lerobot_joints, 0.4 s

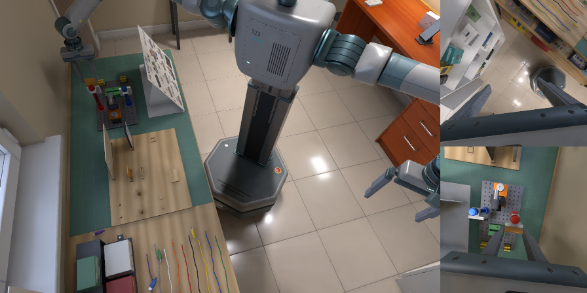R joints 50 98 -79 84 -78 60 -62, 341 -774 962, 4 3 -100, 70 -72 0, 51. L joints 146 84 -130 113 101 -102 29, 433 531 1219, 0 0 -100, 0 -100 0, 128. Torso joints 836. Base. Camera 930 214 1928, -49 -23 -84, -48 87 5
{"right_j1.pos": 50.1, "right_j2.pos": 98.2, "right_j3.pos": -79.4, "right_j4.pos": 84.1, "right_j5.pos": -78.1, "right_j6.pos": 60.4, "right_j7.pos": -61.5, "right_grip.pos": 40, "left_j1.pos": 145.6, "left_j2.pos": 83.6, "left_j3.pos": -129.7, "left_j4.pos": 113.3, "left_j5.pos": 101.4, "left_j6.pos": -102.2, "left_j7.pos": 28.9, "left_grip.pos": 100, "t1.pos": 836.4, "forward.pos": 0.0, "left.pos": 0.0, "turn_left.pos": 0.0}

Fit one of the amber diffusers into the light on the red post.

{"right_j1.pos": 48.6, "right_j2.pos": 96.4, "right_j3.pos": -81.4, "right_j4.pos": 82.2, "right_j5.pos": -77.3, "right_j6.pos": 57.0, "right_j7.pos": -62.4, "right_grip.pos": 36, "left_j1.pos": 145.6, "left_j2.pos": 83.6, "left_j3.pos": -129.7, "left_j4.pos": 113.3, "left_j5.pos": 101.4, "left_j6.pos": -102.2, "left_j7.pos": 28.9, "left_grip.pos": 100, "t1.pos": 836.4, "forward.pos": 0.1, "left.pos": 0.1, "turn_left.pos": 0.0}
